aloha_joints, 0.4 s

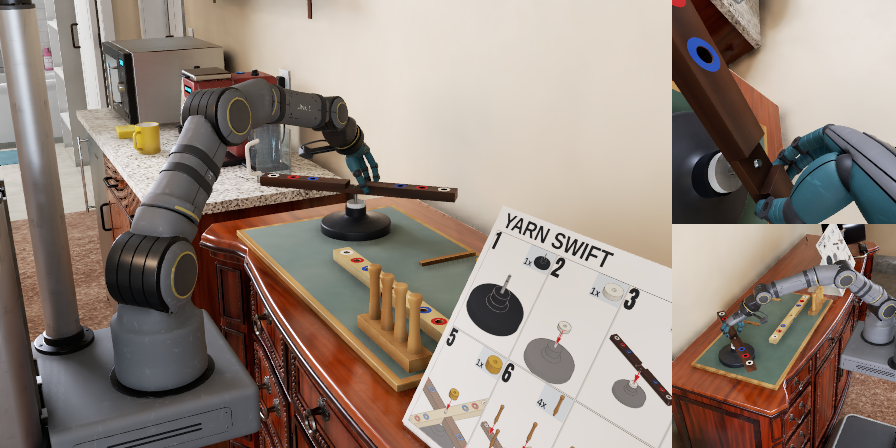R joints -45 40 -13 66 2 29 -15, 578 364 111, 29 -13 -95, 67 73 10, 28, tips 13 18 105, 20 58 105, 4 59 105. Torso joints 592. Base. Camera -109 -1013 565, 38 86 -33, 91 -41 -2
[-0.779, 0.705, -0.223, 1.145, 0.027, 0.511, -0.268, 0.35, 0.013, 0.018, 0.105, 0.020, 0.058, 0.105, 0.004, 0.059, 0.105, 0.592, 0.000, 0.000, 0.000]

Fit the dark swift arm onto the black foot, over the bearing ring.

[-0.781, 0.723, -0.221, 1.187, 0.025, 0.450, -0.262, 0.16, 0.018, 0.053, 0.090, 0.017, 0.034, 0.096, 0.003, 0.046, 0.101, 0.592, 0.000, 0.000, 0.000]
